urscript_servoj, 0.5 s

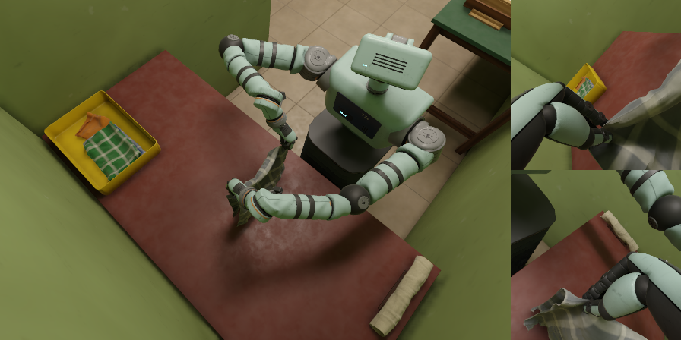R joints 90 73 -54 128 138 -80 6, 367 -106 251, 0 -8 -100, -6 99 -8, 0, tips 8 31 105, 16 39 104, 2 42 106. L joints 96 15 -38 43 119 -90 -19, 614 -92 253, 1 -17 -99, -5 98 -17, 0, tips 13 -29 106, 20 -41 105, 2 -40 106. Torso joints 195. Base. Camera 806 182 1178, -29 -28 -91, -72 69 1
servoj([1.5660, 1.2690, -0.9486, 2.2271, 2.4130, -1.3931, 0.0970]) # right
rq_move(255) # right
set_thumb([0.008, 0.031, 0.105]) # right
set_index([0.016, 0.039, 0.104]) # right
set_middle([0.002, 0.042, 0.106]) # right
servoj([1.6806, 0.2705, -0.6575, 0.7585, 2.0790, -1.5754, -0.3280]) # left
rq_move(255) # left
set_thumb([0.013, -0.029, 0.106]) # left
set_index([0.020, -0.041, 0.105]) # left
set_middle([0.002, -0.040, 0.106]) # left
set_torso([0.195])
set_base([0.000, 0.000, 0.0000])

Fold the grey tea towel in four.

servoj([1.5726, 1.2485, -0.9649, 2.2310, 2.3849, -1.3920, 0.1187]) # right
rq_move(254) # right
set_thumb([0.015, 0.050, 0.097]) # right
set_index([0.016, 0.029, 0.100]) # right
set_middle([0.004, 0.033, 0.102]) # right
servoj([1.6523, 0.2822, -0.6503, 0.7867, 2.0785, -1.5630, -0.3345]) # left
rq_move(253) # left
set_thumb([0.015, -0.053, 0.096]) # left
set_index([0.016, -0.027, 0.099]) # left
set_middle([0.004, -0.033, 0.102]) # left
set_base([0.000, 0.000, 0.0001])
